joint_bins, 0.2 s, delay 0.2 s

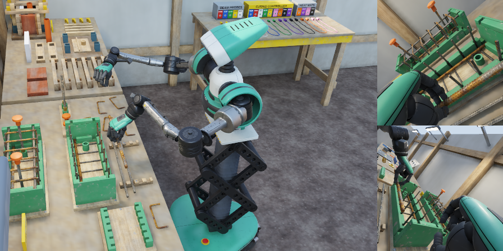R joints 49 54 -23 73 122 -72 -67, 578 -301 239, 25 51 -82, 37 73 57, 9, tips 18 30 106, 18 64 108, 6 43 74, -10 40 66, -21 39 60. L joints 83 34 -81 104 43 -83 74, 547 56 165, 3 1 -100, -100 -6 -3, 8, tips 16 -36 124, 24 -59 125, 6 -59 125, -9 -40 63, -19 -36 58. Torso joints 267. Base. Camera 696 1618 1284, -25 -80 -55, -97 25 7

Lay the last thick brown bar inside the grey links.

128 128 128 129 128 128 128 24 128 128 128 128 128 128 128 128 128 128 128 128 128 128 128 134 101 131 63 147 134 91 0 128 128 128 128 128 128 128 128 128 128 128 128 128 128 128 128 128 128 128
